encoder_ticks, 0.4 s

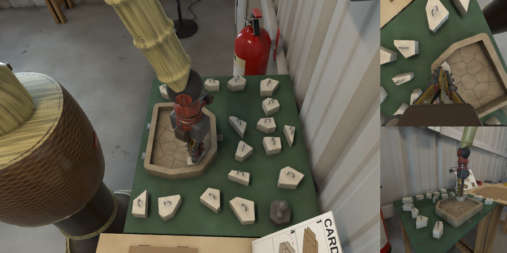R joints 16 25 38 101 0 17 122, 488 -128 66, 0 0 -100, -67 74 0, 3. Torso joints 418. Base. Camera 436 -567 780, 7 60 -80, 97 -23 -9
2227,2327,2476,3196,2049,2240,3440,3,418,0,0,2048

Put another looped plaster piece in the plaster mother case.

2227,2326,2476,3196,2050,2240,3439,18,418,0,0,2048
